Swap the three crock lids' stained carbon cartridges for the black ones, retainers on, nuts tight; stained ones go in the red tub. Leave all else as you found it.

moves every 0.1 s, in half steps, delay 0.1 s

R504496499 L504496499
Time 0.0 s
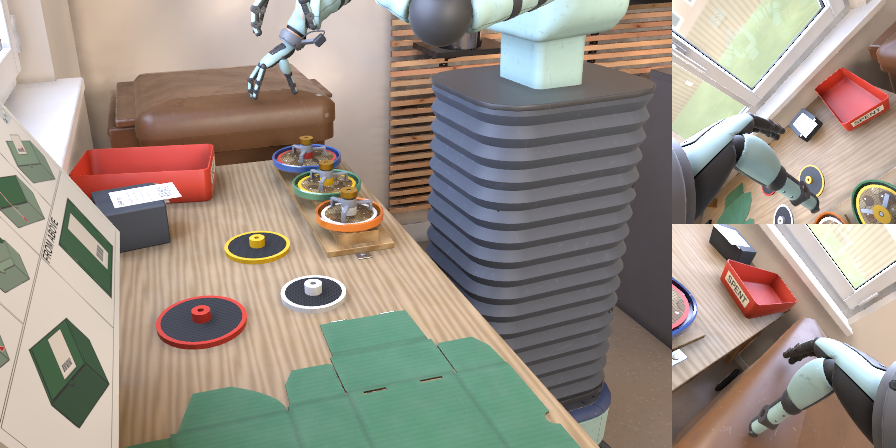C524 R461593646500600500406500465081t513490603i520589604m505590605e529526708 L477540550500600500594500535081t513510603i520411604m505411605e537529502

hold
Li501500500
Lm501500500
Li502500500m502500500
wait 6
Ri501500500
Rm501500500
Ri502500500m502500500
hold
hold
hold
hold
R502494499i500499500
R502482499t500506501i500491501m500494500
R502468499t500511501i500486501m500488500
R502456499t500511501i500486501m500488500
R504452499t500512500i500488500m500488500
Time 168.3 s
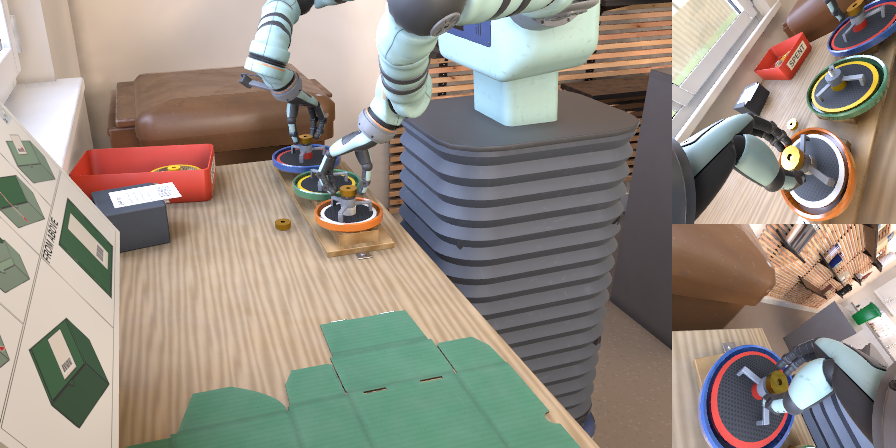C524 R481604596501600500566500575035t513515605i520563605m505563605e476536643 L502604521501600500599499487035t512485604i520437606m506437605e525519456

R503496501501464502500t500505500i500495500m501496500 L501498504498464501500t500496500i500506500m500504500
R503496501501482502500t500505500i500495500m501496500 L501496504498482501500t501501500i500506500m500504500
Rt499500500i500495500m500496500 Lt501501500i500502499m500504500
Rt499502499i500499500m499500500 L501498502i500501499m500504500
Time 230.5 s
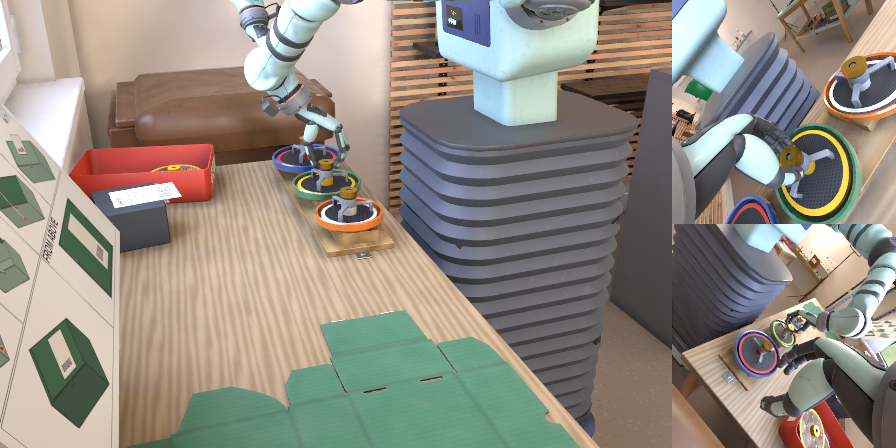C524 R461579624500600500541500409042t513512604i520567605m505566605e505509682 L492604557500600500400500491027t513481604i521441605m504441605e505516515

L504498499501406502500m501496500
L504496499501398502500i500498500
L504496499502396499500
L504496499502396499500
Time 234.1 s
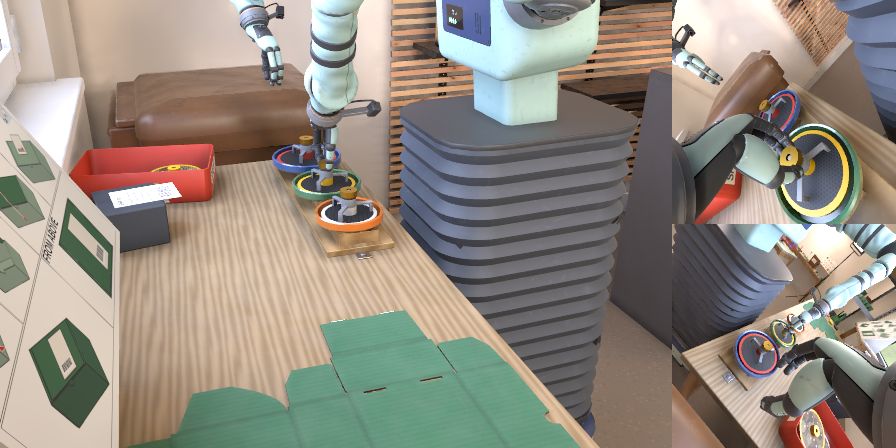C524 R461579624500600500541500409042t513512604i520567605m505566605e505509683 L492605557499600501518501402022t513479604i521445605m505445605e508504490

L502498499499596498500
L502498499498596501500e489524557
L503498501498596501500e491542540
L503496501500596500500e490558531
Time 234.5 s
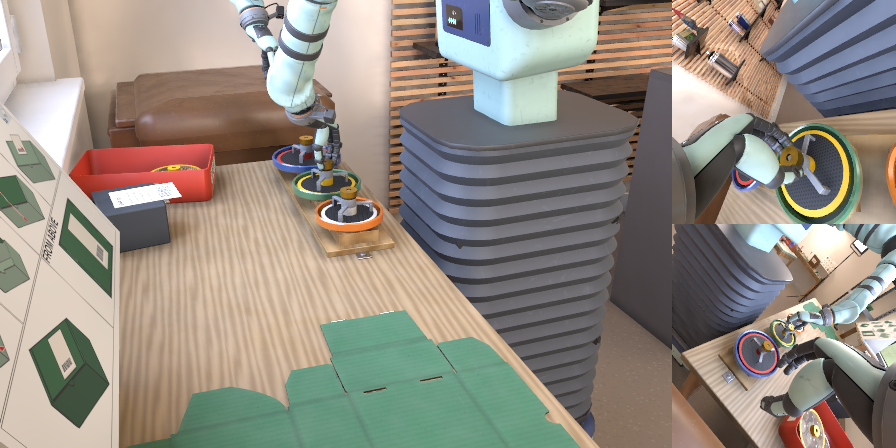C524 R461579624500600500541500409042t513512604i520567605m505566605e505509683 L492605557500600501446500416022t513479604i521444605m505445605e506504503

L502498499500596500500e494554541
L502498499498594501500
L502496499498576501500
L502498499500556500500t500485496i498507498m500508497e504514545
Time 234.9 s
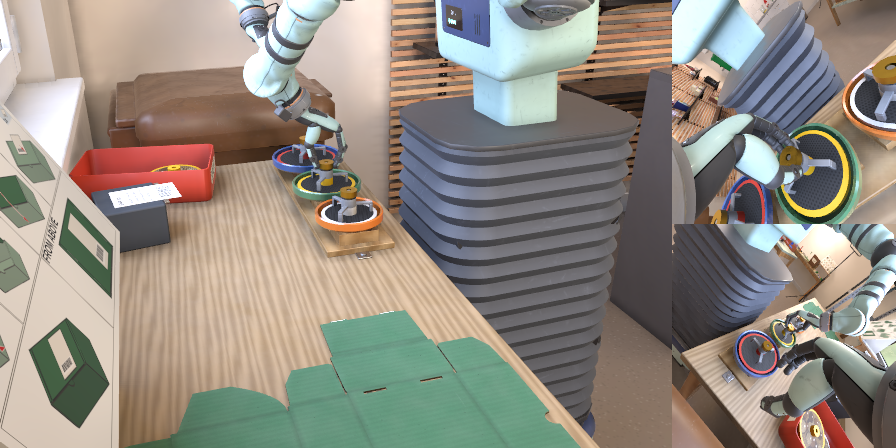C524 R461579624500600500541500409042t513512604i520567605m505566605e505509683 L492605557500600501406501466022t513479604i521444605m505444606e505514512

L502498499501532502500t500495499i499503499m500503499
L502496499501512502500t500501500i500499500m500499500
L502498499500498500500t500501500m500499500
L502498499500488500500t500502500i500499500m500498500
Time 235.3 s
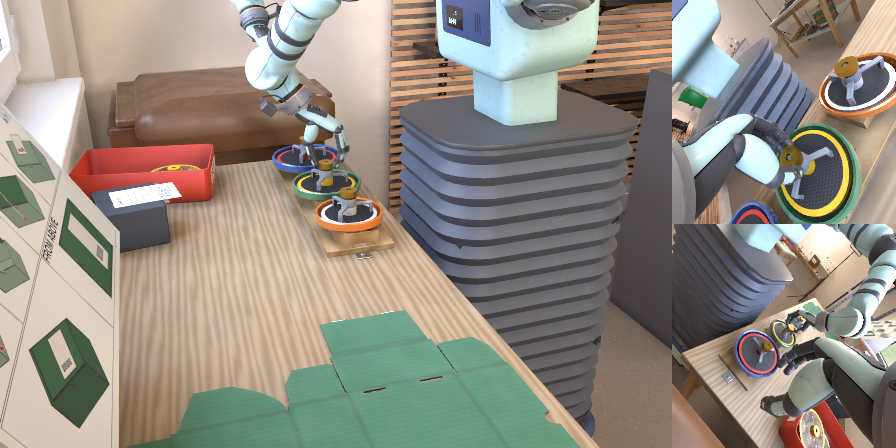C524 R462579624500600500541500409042t513512604i520567605m505566605e505509682 L492605557500600500400500502024t513479604i521443605m505443606e505515518

L502498499500470500500t500502500i500498500m500498500
L502498499500452500500t500506500i500495500m500494500
L504496499500428500500i499494500
L504496499500406500500t500504500i499496500
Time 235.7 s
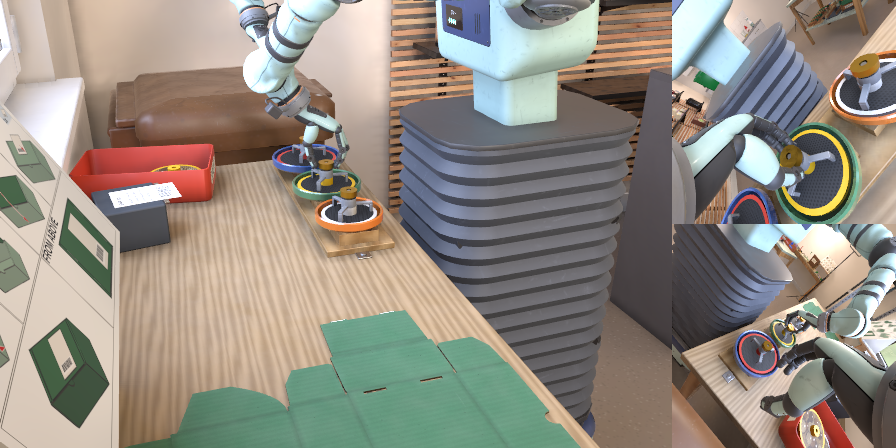C524 R461579624500600500541500409042t513512604i520567605m505566605e505509682 L492605557500600500402500480030t513482604i521440605m505440606e505515513

L504496499501398502500
L503498497501396502500m500500499
L504498499502394499500
L504496500502396499500
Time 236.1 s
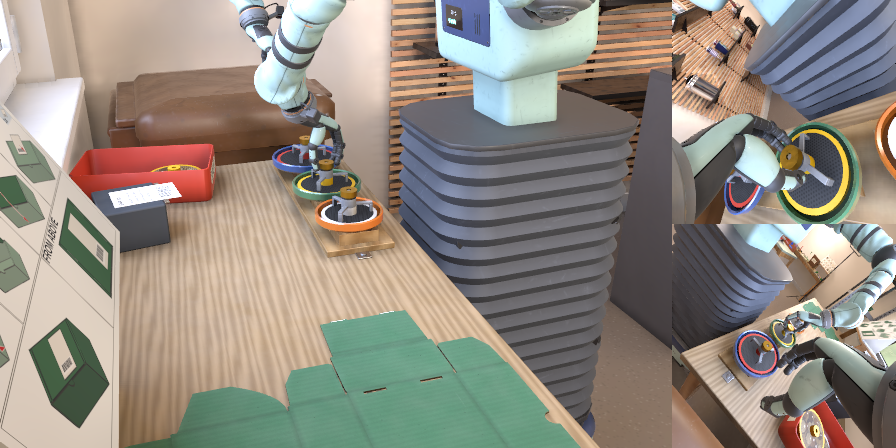C524 R461579624500600500541500409042t513512604i520567605m505566605e505509683 L492605557499600499442499418037t513486604i520436605m505436606e506511496

L503496501502396499500
L502496499502396499500
L502496499500396500500
L502498499499396503500
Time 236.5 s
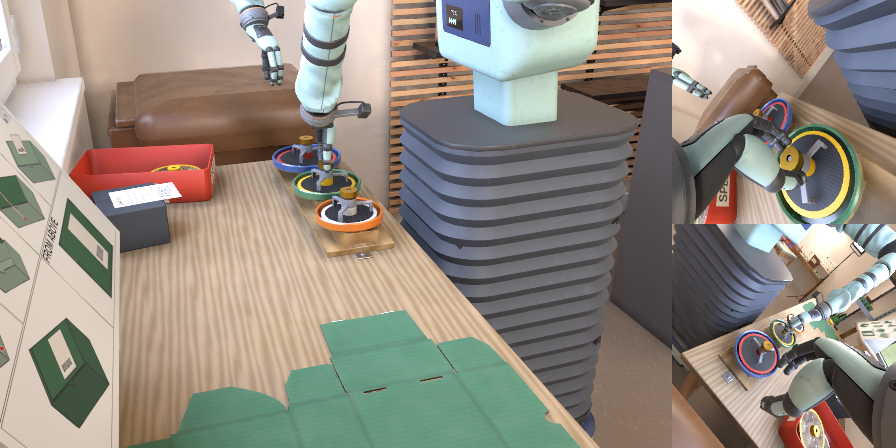C524 R462579624500600500541500409042t513512604i520567605m505566605e505509683 L492605557501600500519500402037t513486604i520436605m505436605e508503491

L501498497499398503500t500499500
L501496497500398500500e492510541
L502498499500396500500
L503498501499400503500t500498500i500503500m500502500e489544534
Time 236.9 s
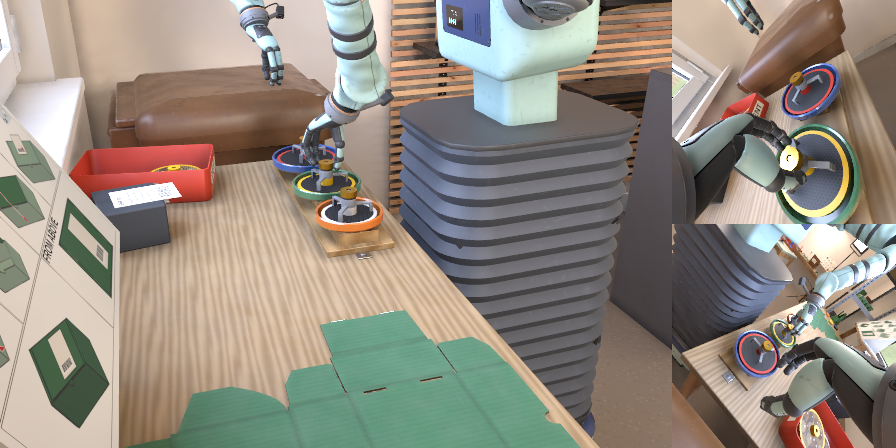C524 R462579624500600500541500409042t513512604i520567605m505566605e505509683 L492605557501600501584500446037t513486604i520436605m505436605e507502499

L503498501499412503500t500495500i500505500m500504500e491566510
L504498500498426501500i500505500m500504500e494576500
L504498500498450501500i500505500m500504500e497566493
L502498499500472500500t499497500i500505500m500504500e500544494
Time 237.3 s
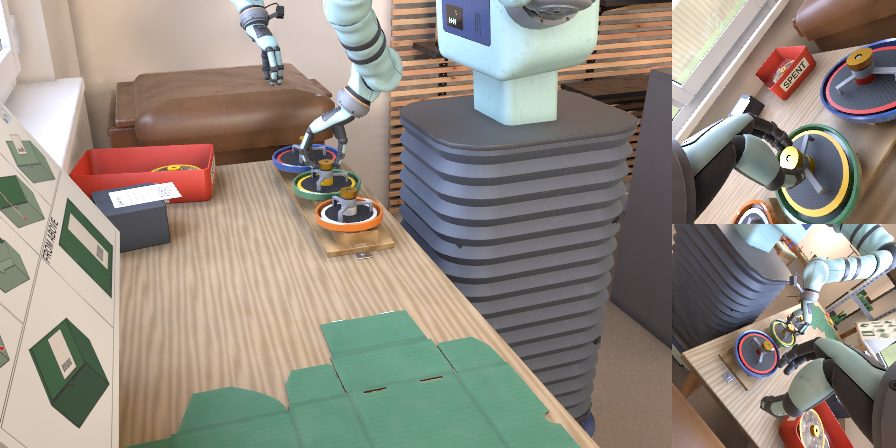C524 R462579624500600500541500409042t513512604i520567605m505566605e505509682 L492605557500600500599500512030t513482604i520440605m505439605e505514502

L500498500501486502500t499497500i500505500m500504500
Lt500501500i500501500m500504500
Lt501497500i500502500m500501500
Lt502488497i499506498m500504498
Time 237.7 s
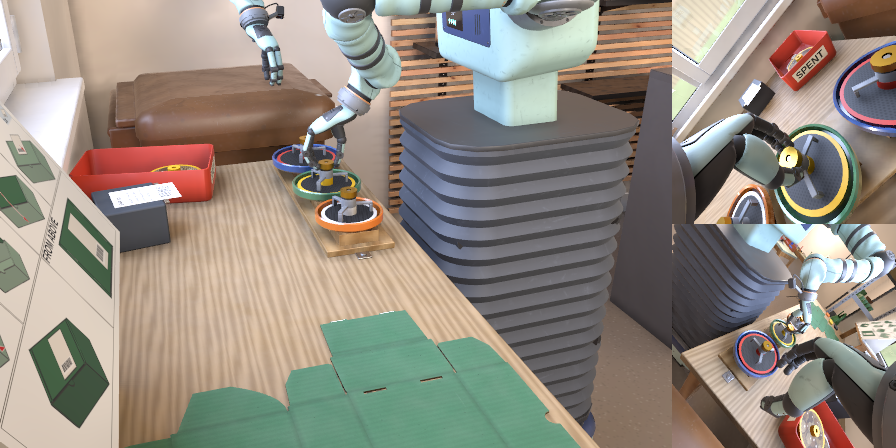C524 R462579624500600500541500409042t513512604i520567605m505566605e505509682 L492605557500600500597500525026t512481604i520444606m505443605e505520502

Lt502480495i498510497m500507497
hold
L504496499500504500500t501481494i499510497m500509497
L504496499500522500500
L501496497500546500500t501481494
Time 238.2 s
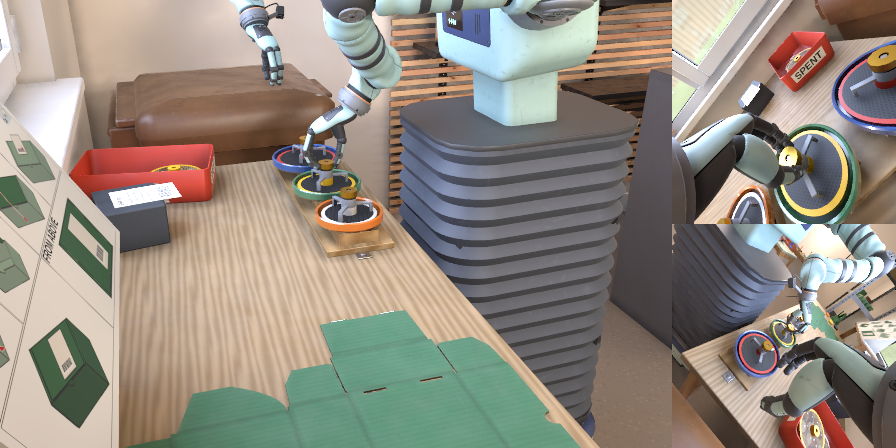C524 R462579624500600500541500409042t513512604i520567605m505566605e505509682 L492605557500600500597500524023t513479604i520445605m505443605e505520502

L501496497500568500500
L502498499500584500500t501479494i498511497m499510497e512486436
L502498499500592500500
L502496499502594499500e512460459
